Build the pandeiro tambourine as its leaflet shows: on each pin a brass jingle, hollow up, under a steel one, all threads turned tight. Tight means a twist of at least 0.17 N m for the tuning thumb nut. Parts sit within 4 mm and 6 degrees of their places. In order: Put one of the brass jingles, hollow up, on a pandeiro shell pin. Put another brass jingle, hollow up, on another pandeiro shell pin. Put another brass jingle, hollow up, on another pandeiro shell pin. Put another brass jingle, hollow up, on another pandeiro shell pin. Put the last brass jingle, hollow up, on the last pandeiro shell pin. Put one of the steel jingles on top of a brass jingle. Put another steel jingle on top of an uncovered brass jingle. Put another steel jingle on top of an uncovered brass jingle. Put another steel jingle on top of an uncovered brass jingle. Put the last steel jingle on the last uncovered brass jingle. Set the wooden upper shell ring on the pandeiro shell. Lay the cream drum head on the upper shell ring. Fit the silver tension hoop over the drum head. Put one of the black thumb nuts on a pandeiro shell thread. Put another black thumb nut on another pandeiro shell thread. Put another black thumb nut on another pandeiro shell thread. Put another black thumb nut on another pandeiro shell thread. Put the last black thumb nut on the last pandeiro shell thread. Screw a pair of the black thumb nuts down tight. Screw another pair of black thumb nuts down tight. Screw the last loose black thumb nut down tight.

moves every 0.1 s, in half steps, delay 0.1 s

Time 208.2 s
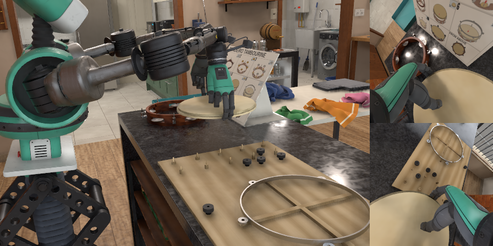C518 R527582522493591540515540410075t515502625i524592625m506592626r490540567l478539560e489530450 L519581573507591460516460410075t515498624i524409625m506408625r490460566l478461560e442533601

B499510504
B500510504
Rm500496500 Lm500503501 B499510504
Ri499494500 B499510504
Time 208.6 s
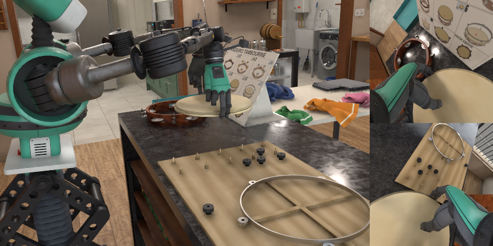C518 R525582527493592540516540410075t515502625i524592625m506592625r490540567l478539560e488530455 L517581578507591460517459410075t515498624i523408626m506408625r490460566l478461560e440533605

Lm501503500 B499510503
B500509503
Lm501504500 B499507503
Li500506500 B499506502
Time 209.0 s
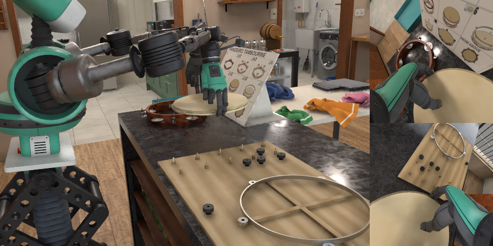C518 R523582532492592540517540410075t515502625i523591625m506592625r490540567l478539560e487530459 L514581583507591460518459410076t515498624i523408626m506408625r490460566l478461560e437533609

B500505502
Rm500496500 Li500506500 B500503501
Rm500496499
Ri500495501 Li500506501 B500501500
